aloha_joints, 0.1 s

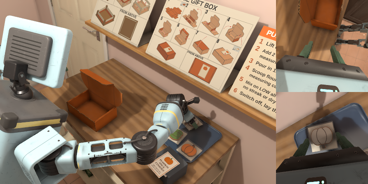R joints 121 46 -91 64 69 -65 45, 733 -437 894, 50 -18 -85, -35 -94 -1, 89. L joints 129 66 -73 114 120 -88 -36, 438 246 1037, 1 -47 -88, -100 -1 0, 60. Torso joints 345. Base. Camera -116 -842 1815, 58 52 -63, 67 -74 0
[2.254, 1.156, -1.277, 1.989, 2.098, -1.536, -0.625, 0.55, 2.120, 0.795, -1.595, 1.120, 1.208, -1.127, 0.778, 0.81, 0.345, 0.000, 0.000, 0.000]

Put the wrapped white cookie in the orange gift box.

[2.254, 1.157, -1.277, 1.991, 2.097, -1.535, -0.625, 0.55, 2.209, 0.873, -1.624, 1.300, 1.222, -1.209, 0.845, 0.72, 0.346, 0.000, 0.000, -0.001]
